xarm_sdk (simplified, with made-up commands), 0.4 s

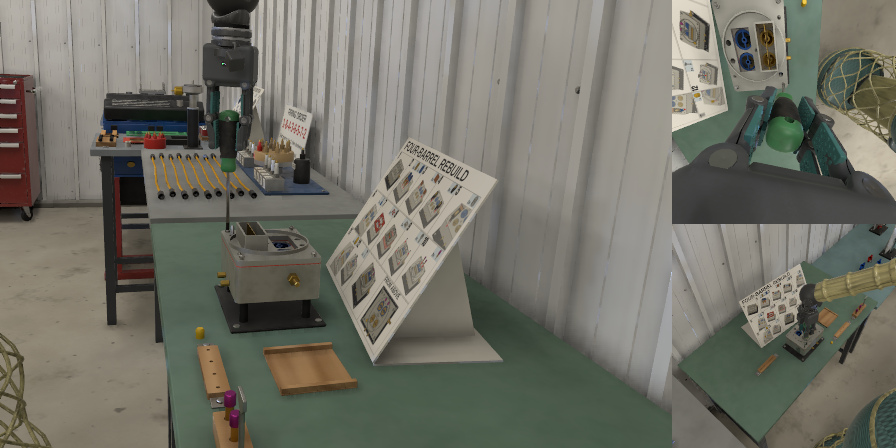R 596 136 271, -1 -1 -100, -98 -18 1, 31. Base. Camera 1010 -857 413, -21 94 -26, 97 24 6
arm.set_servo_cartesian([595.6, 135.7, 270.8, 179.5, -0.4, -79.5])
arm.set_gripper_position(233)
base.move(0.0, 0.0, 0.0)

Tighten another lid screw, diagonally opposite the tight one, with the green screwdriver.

arm.set_servo_cartesian([600.3, 133.1, 290.5, 179.5, -0.5, -72.8])
arm.set_gripper_position(0)
